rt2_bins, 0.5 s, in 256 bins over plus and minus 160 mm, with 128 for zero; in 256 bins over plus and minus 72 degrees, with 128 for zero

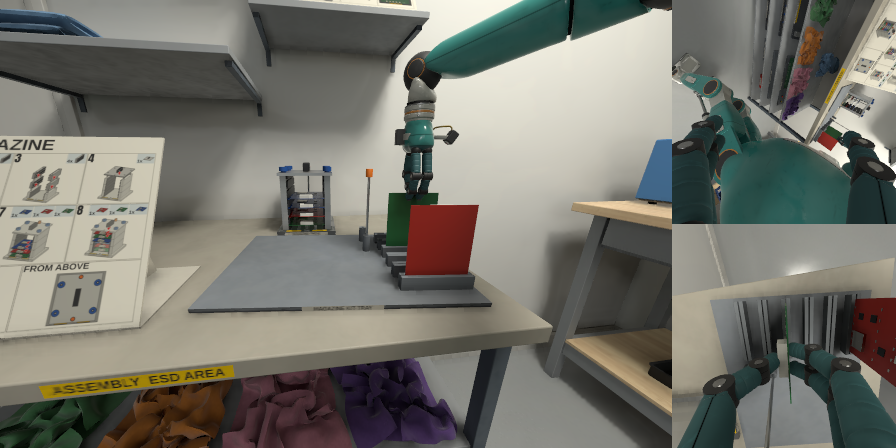R 400 -548 158, -2 1 -100, -71 70 2, 6, tips 0 -12 145, 12 11 146, -12 11 147. L 94 362 85, 40 -71 -58, 61 -27 75, 126, tips 0 75 145, 12 -74 147, -12 -74 147. Base. Head -46 16. Camera 173 -67 229, 67 -69 -28, -72 -70 0

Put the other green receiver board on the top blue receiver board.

0 129 127 180 128 128 128 255 128 128 128 128 128 128 128 128 128 128 128 128 128 128 128 0 128 128 128 128 128 128 128 128 128 128 128 128 128 128
